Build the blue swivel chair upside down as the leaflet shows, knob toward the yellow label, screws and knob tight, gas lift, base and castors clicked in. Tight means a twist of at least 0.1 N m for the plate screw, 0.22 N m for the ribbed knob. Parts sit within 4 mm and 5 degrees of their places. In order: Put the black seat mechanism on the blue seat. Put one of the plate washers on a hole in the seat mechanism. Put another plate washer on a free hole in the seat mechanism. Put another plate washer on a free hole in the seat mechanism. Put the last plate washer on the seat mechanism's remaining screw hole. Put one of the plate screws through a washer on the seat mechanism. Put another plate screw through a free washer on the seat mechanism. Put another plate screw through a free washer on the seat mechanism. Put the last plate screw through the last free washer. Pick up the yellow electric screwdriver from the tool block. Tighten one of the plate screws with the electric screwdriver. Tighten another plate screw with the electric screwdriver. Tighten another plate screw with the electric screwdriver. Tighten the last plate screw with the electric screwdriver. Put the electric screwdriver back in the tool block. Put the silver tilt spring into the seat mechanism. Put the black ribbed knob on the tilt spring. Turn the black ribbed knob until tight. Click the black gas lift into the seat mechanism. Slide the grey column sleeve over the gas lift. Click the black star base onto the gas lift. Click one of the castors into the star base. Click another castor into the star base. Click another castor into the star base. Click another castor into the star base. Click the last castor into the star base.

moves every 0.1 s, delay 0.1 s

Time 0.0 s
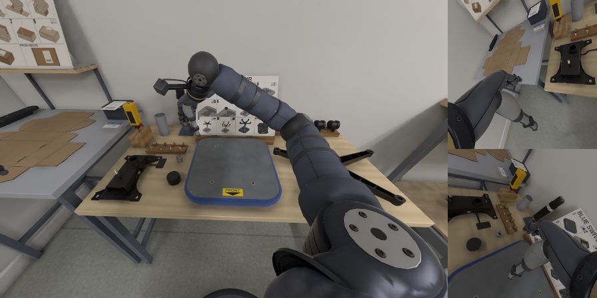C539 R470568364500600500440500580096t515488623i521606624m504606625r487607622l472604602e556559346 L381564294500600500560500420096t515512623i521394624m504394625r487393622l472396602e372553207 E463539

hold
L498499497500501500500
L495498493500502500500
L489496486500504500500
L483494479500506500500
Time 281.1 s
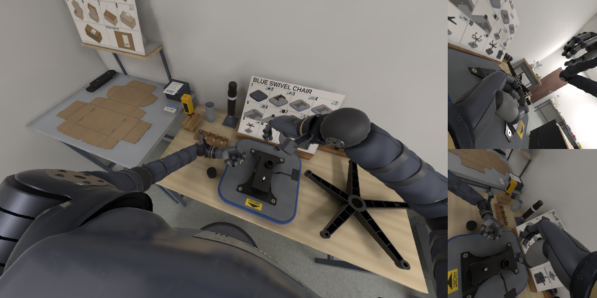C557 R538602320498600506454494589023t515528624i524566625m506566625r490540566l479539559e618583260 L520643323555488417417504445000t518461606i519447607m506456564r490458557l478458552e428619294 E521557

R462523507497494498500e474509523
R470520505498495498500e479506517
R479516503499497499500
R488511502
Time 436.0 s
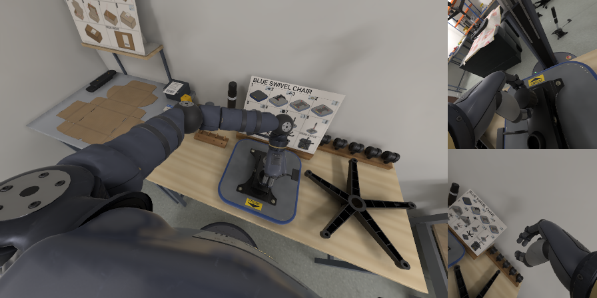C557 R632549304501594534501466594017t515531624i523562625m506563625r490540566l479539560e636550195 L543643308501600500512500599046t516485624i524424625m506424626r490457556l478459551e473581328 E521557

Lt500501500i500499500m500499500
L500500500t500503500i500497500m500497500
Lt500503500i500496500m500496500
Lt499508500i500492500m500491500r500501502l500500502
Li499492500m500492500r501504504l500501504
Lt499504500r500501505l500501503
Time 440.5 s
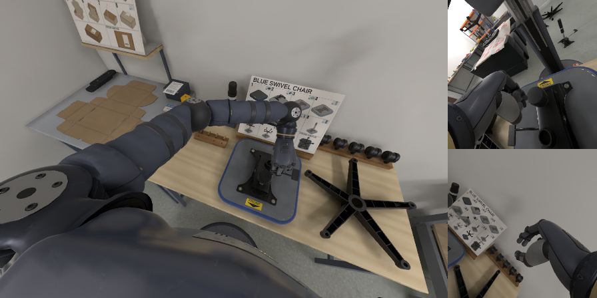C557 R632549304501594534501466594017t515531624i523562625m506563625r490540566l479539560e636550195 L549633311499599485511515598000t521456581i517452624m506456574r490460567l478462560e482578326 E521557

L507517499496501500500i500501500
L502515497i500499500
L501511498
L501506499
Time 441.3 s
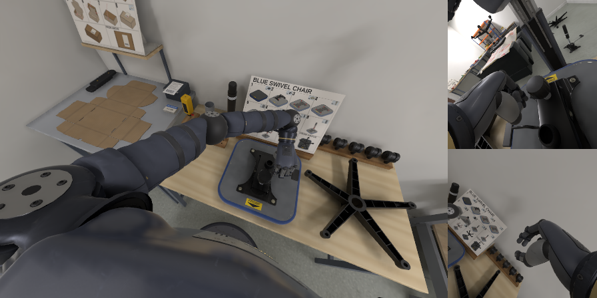C557 R632549304501594534501466594017t515531624i523562625m506563625r490540566l479539560e636550195 L554642311498597476512524596000t521456580i518453624m506456574r490460567l478462560e492582319 E521557

L492500492
L489500486500497500500
L487500482500493500500e469506513
L482500482500490501500i499498501
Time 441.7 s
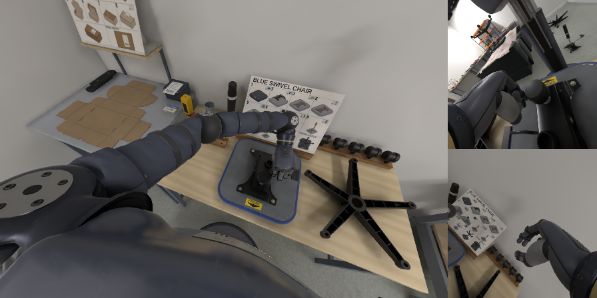C557 R632549304500594534501466594017t515531624i523562625m506563625r490540566l479539560e636550195 L551642308498597476510524597000t521456580i518454624m506456574r490460567l478462560e486584321 E521557

L476500487499488500500
L473500496499487500500
L473500506499487500500i500502499
L478501515500488500500
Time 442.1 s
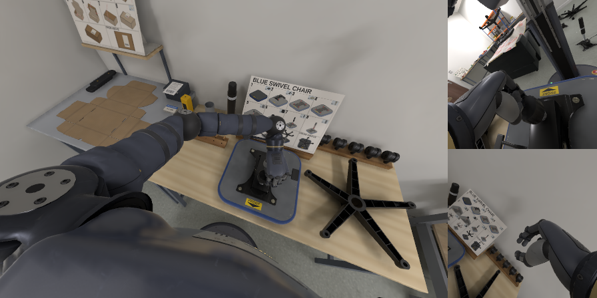C557 R632549304500594534501466594017t515531624i523562625m506563625r490540566l479539560e636550195 L543642302502597476494524597000t521456580i517450625m506456574r490460567l478462560e469587327 E521557

L486500522500488500500
L496500526500487500500i500503499e484496504
L506500527500487500500e495496503
L516500523500487499500i500499500e504498501
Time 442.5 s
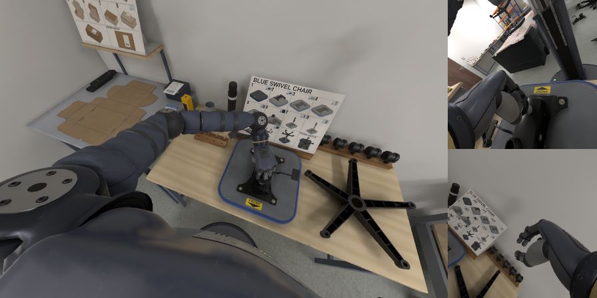C557 R632549304501594534501466594017t515531624i523562625m506563625r490540566l479539560e637550195 L536642309506597477477524594000t521456580i518455624m506456574r490460567l478462560e457587329 E521557

L524500515500488499500i500499500
L526499504500488500500
L524499494500488500500i499497501
L520499485500488500500i499495502
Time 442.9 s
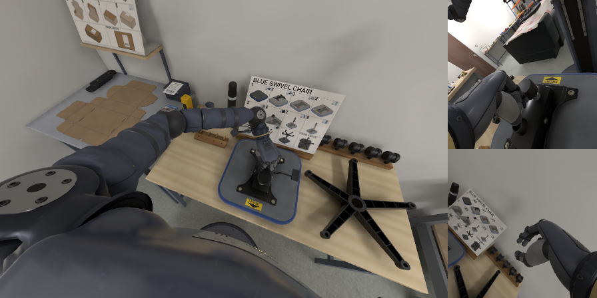C557 R632549304501594534501466594017t515531624i523562625m506563625r490540566l479539560e636550195 L544643316510597478460524588000t521457581i518459622m506456574r490460567l478462560e459587328 E521557

L514500476500488500500
L504500471500488500500i499494502
L492501470500488500500i499494502e473503501
L482501477500488500500i499496501
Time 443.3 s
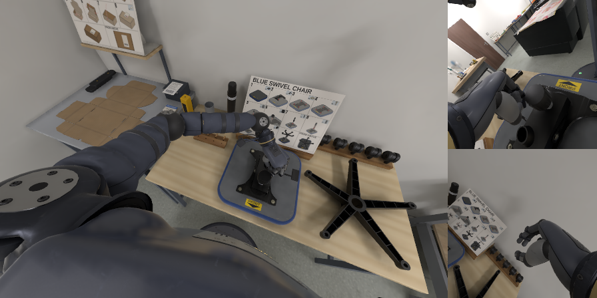C557 R632550304500594534501466594017t515531624i523562625m506563625r490540566l479539560e635550194 L550642308514597480445524580000t521456580i517452624m506456574r490460567l478462560e456589327 E521557

L475501486500488500500i499496501
L474500496499487499500
L476500505499487499500
L479501514500488500500
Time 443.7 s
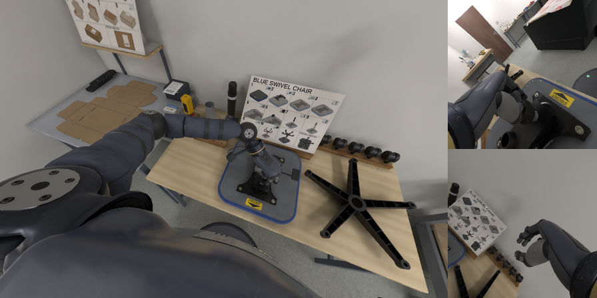C557 R632549304501594534501466594017t515531624i523562625m506563625r490540566l479539560e636550195 L542642302517597483431524568000t521456580i516448626m506456574r490460567l478462560e442589327 E521557

L486501522500488500500i500501499
L495500528500487500500i500502499
L506500530501487500500e496494502
L516500524501488500500i499497501e506495504
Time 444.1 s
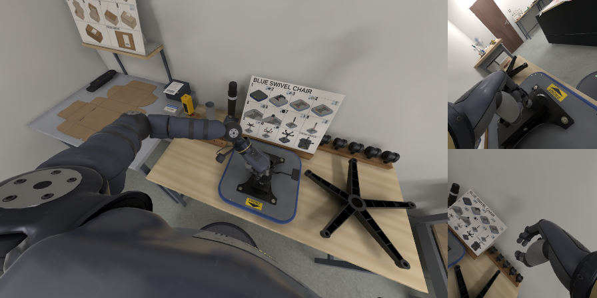C557 R632549304501594534501466594017t515531624i523562625m506563625r490540566l479539560e637550196 L536642309520597486420525555000t521456580i518455624m506456574r490460567l478462560e432588326 E521557

L523500514500488500500i499493502e512498504
L525500503500487500500e515499504
L525500492500488500500e516498504
L522500481500488500500i498491503
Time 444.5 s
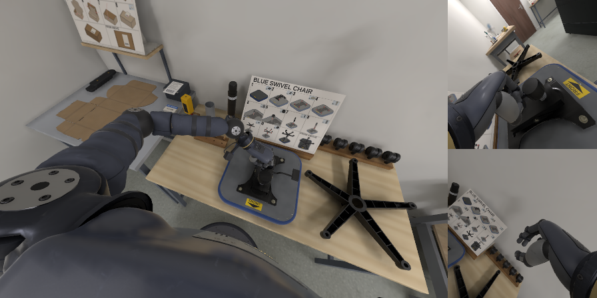C557 R632549304501594534501466594017t515531624i523562625m506563625r490540566l479539560e636550195 L543642316522597490411524539000t521457581i518457623m506456574r490460567l478462560e435586327 E521557

L515501472500488500500i498491502
L504501469500489500500
L493500473500488500500i500499500
L485500480500487500500
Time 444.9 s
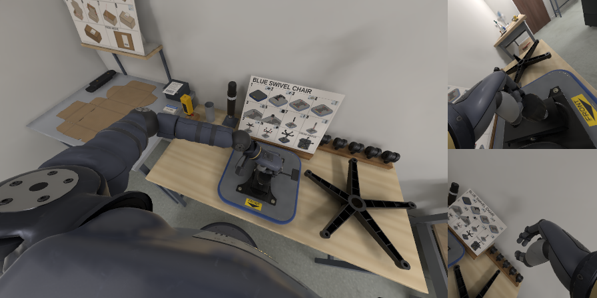C557 R632549304500594534501466594017t515531624i523562625m506563625r490540566l479539560e636550195 L549643308523597494406524524000t521456580i517448626m506456574r490460567l478462560e438587328 E521557

L479500488500487499500i500500499
L476501496501488500500i500501499
L476501505501488500500
L479500515500488500500
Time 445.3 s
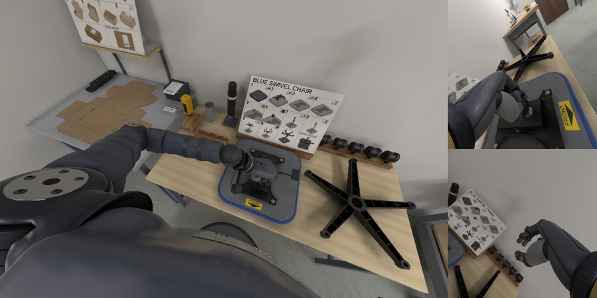C557 R632549304500594534501466594017t515531624i523562625m506563625r490540566l479539560e636550195 L542643301524597498403524506000t521456580i517450625m506456574r490460567l478462560e428596320 E521557

L486500523500488500500
L496501526501488500500
L506501525500488500500i498492502
L515500521500488500500i498490502
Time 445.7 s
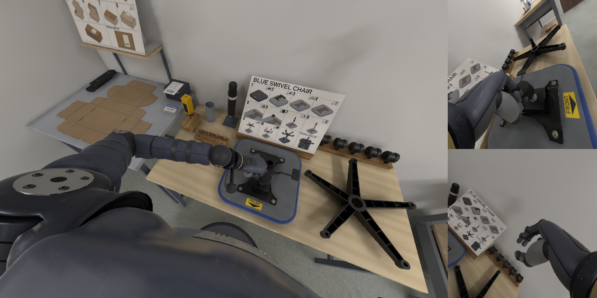C557 R632549304501594534501466594017t515531624i523562625m506563625r490540566l479539560e637550195 L536643309525597503404525488000t521457580i518456623m506456574r490460567l478462560e421598315 E521557

L523500513500488500500i498489503
L529500501500488500500i497488503e530520494
L529500490500488500500i498491502
R502500497 L524501480500489500500i498492502
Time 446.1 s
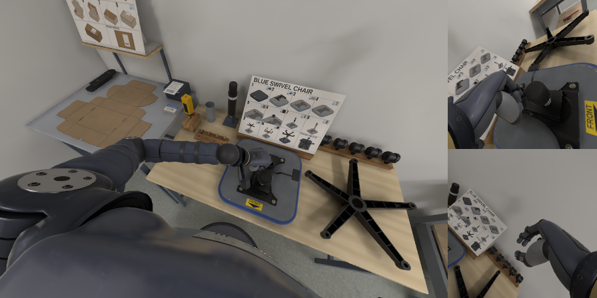C557 R632549304501594534501466594017t515531624i523562625m506563625r490540566l479539560e637550194 L542643316523597507408525471000t521456580i517451625m506456574r490460567l478462560e429604312 E521557

L515501475500489501500
R498499499 L505500474501488500500i499497500
L495500475501488500500i499497500
R499500501 L487500479500488500500i500501499
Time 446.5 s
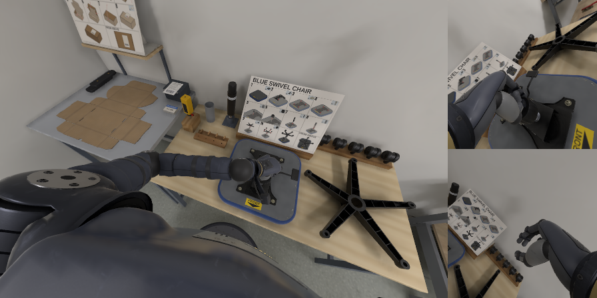C557 R632549304501594534501466594017t515531624i523562625m506563625r490540566l479539560e636550195 L549643308522597511414524455000t521456580i516445627m506456574r490460567l478462560e438615305 E521557

L480500486500488500500i500500499
L476501496500488501500i500501499
L473501507501487501500i499502499e486502492
L476501513501489501500e486499497
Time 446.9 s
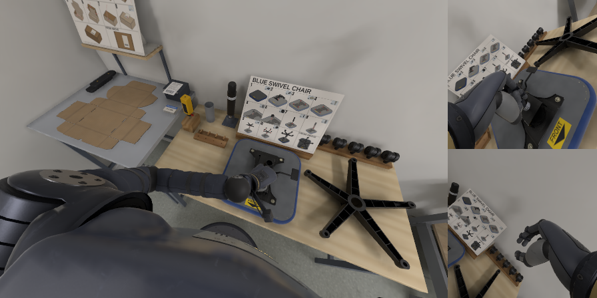C557 R632549304500594534501466594017t515531624i523562625m506563625r490540566l479539560e635550196 L542643301520597514424524440000t521456580i517450625m506456574r490460567l478462560e435621296 E521557

L485500510e490498499
L493496504i498494501
L495490500i499497501
L497484501499500501500i500498501
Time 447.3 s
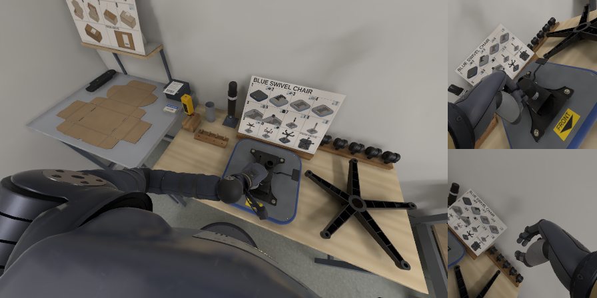C557 R632549304501594534501466594017t515531624i523562625m506563625r490540566l479539560e636550194 L535642303518597516430525433000t521456580i517452624m506456574r490460567l478462560e431620294 E521557

L503481504498500503500i500501500
L511482507495500505500
L519487509492500509500
L521491509490500511500
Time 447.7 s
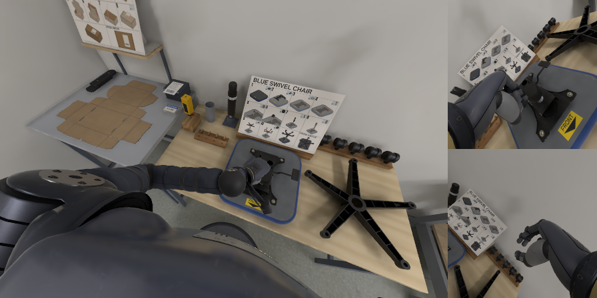C557 R632549304501594534501466594017t515531624i523562625m506563625r490540566l479539560e636550195 L536635305514598513429519432000t521456580i517453624m506456574r490460567l478462560e437619298 E521557

L518494507491500510500
L512496505494500507500
hold
hold
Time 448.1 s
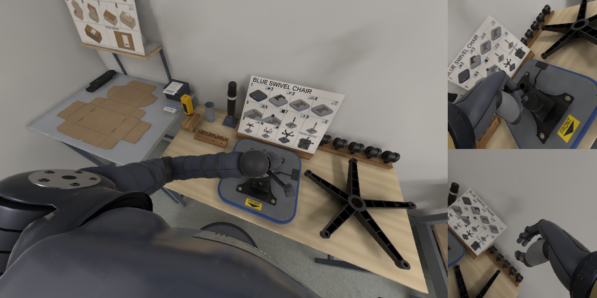C557 R632549304501594534501466594017t515531624i523562625m506563625r490540566l479539560e636550195 L543632308500600501427501431000t521456580i517453624m506456574r490460567l478462560e451617303 E521557

hold
hold
Lt500499501i500496501
Lt500499512i499483504m500500510
Lt497514535i500464505m499491530
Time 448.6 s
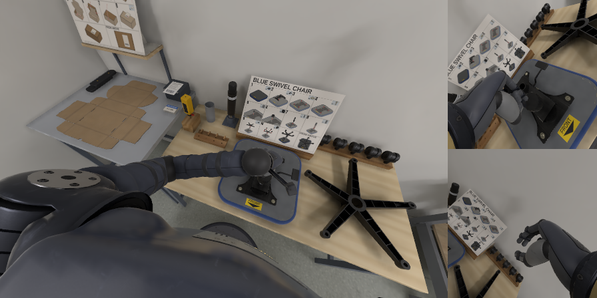C557 R632549304501594534501466594017t515531624i523562625m506563625r490540566l479539560e636550195 L543632308500600500427500431000t521456580i517453624m506456574r490460567l478462560e452617304 E521557

Lt495542542i504453501m499464546
Lt495552528i506461498m501442538l501499500
Lt498538509i506473495m501455518
Lt499519498m501473502
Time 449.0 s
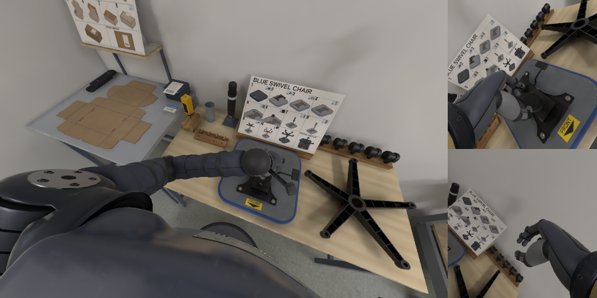C557 R632549304501594534501466594017t515531624i523562625m506563625r490540566l479539560e636550195 L543632308500600500427500431060t516492625i520409628m505423623r490460567l478461560e452617303 E521557

Lt499508498m501488500
hold
Lm500497500
hold
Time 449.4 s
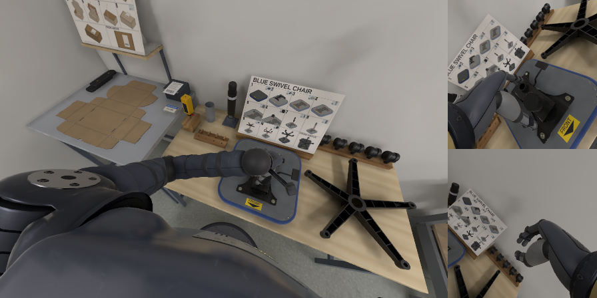C557 R632549304501594534501466594017t515531624i523562625m506563625r490540566l479539560e636550195 L543632308500600500427500431096t515512623i524396625m506394626r490460567l478461560e452617303 E521557

Lt500496501i500505500m500505499
L500504500t500489502i500512501m500512500
L500509500t500487501i500510500m500512500
L500514500t500488500m500513500
L500517500t500492500i500505499m500505500
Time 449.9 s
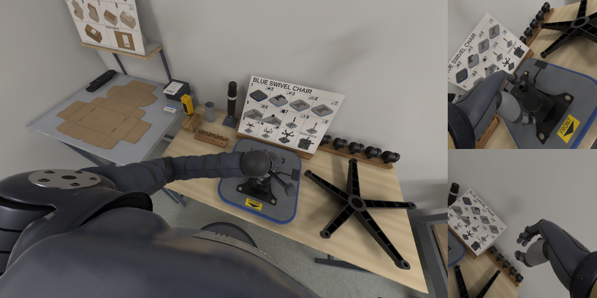C557 R632549304501594534501466594017t515531624i523562625m506563625r490540566l479539560e636550195 L543635308500600500427500431078t515500625i523408626m506406625r490460567l478461560e451617303 E521557

L500517500t500496500i500503500m500505500e493501498
L500515500t500499500i500499500m500501500
L500511500t500495500i501500500m500503500r500500499l500500499
L500508499t500499500i500502500m500501500
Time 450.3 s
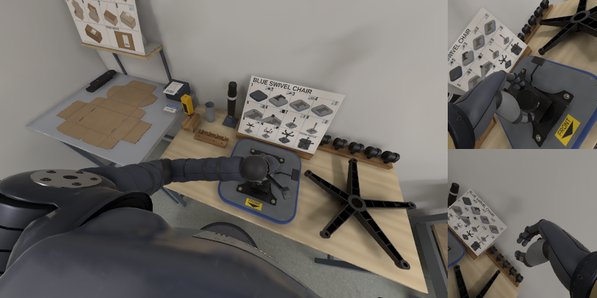C557 R632549304501594534501466594017t515531624i523562625m506563625r490540566l479539560e636550195 L543642308500600500427500431069t515495625i523410626m506411625r490460567l478461560e449618302 E521557

L500504500t500497500i500502500m500503500
Lt500501500i500502500m500501500l501500500
Lm500499500
Lt500502500m500499500
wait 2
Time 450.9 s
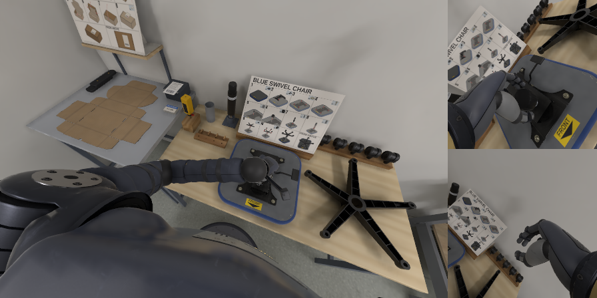C557 R632549304501594534501466594017t515531624i523562625m506563625r490540566l479539560e636550195 L543643308500600500427500431066t515494625i524413626m506413625r490460566l479461559e448619301 E521557

Lt500496500i500504500m500505500
hold
Li500504500m500505500
Lt500496500i500504500m500505500
Li500505500m500505500
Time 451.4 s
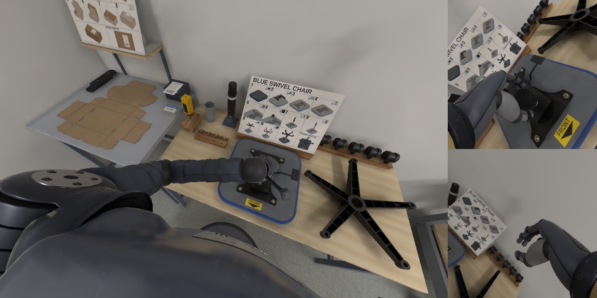C557 R632549304501594534501466594017t515531624i523562625m506563625r490540566l479539560e636550195 L543643308500600500427500431057t515490625i524417626m506418625r490460566l479461559e448619301 E521557

Lt500496500i500505500m500505500
Lt500496500i500505500m500505500
Lt500496500i500505500m501500500
Lt500501500i500506500m500499500
Lt500497499i500502499m500503499
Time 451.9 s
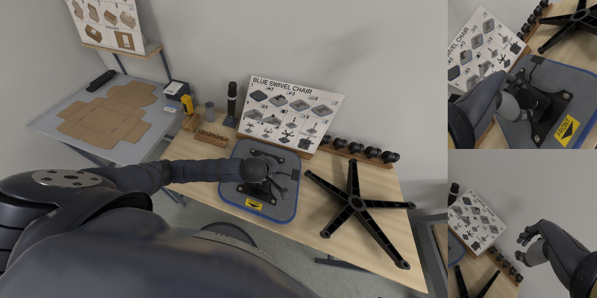C557 R632549304501594534501466594017t515531624i523562625m506563625r490540566l479539560e636550195 L543643308500600500427500431049t515487625i524424626m506422626r490460566l479461559e448619301 E521557

Lt501488499i499505499m500508499r500499498l500500498
L499500499t501480497i499508498m500511497r500500497
Lt502479496i499510498l501500497
Lt502479496i499511498m500512497r500500497
Lr500500497l501499498
Ll500500498
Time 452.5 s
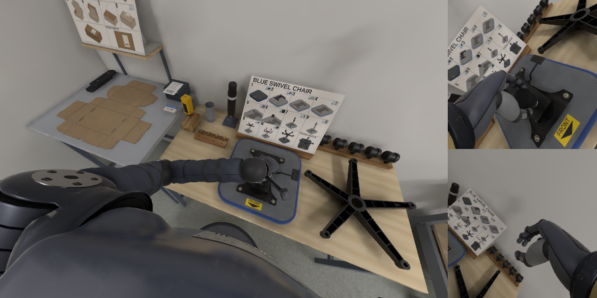C557 R632549304501594534501466594017t515531624i523562625m506563625r490540566l479539560e636550195 L543643308500600500427500431045t515484624i524425625m506423625r490460562l479461556e448619301 E521557

Lr500500497l500500498
L500500500500502500500
L500499500500509500500r500499497l500499498
L500499499500517500500
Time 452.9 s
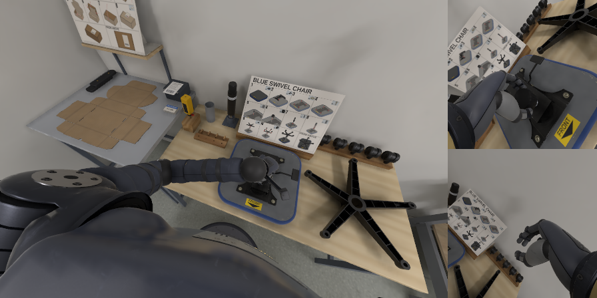C557 R632549304501594534501466594017t515531624i523562625m506563625r490540566l479539560e636550195 L543643308500600500425500433045t515485624i524425625m506423625r490460559l479460554e448618301 E521557

L500500499500526500500
L500500499499532500500r500499499l500499498
L500500500499535499500
L500500500500536499500
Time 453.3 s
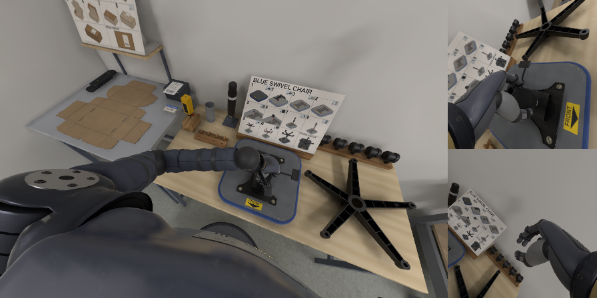C557 R632549304501594534501466594017t515531624i523562625m506563625r490540566l479539560e636550195 L543643308500600500405500468045t515485624i524425625m506423625r490459557l478459551e443613308 E521557

L500499500500536500500r500499499
L500499499499536500500
L500500499499536500500
L500499500500534500500
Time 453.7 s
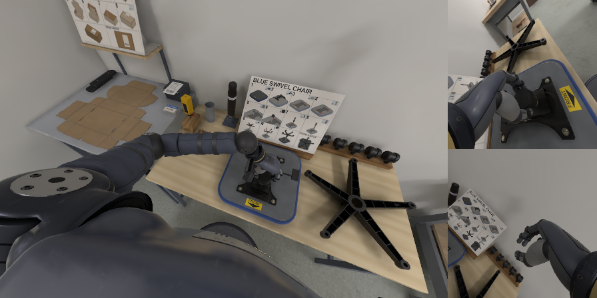C557 R632549304501594534501466594017t515531624i523562625m506563625r490540566l479539560e636550195 L543643308500600500402500522045t516485624i524426625m506424625r490458556l478459551e441603317 E521557

L500499499500528499500
L500499499499520499500
L500499499499510500500t499478496m500510497r499499500
L501499499500503500500
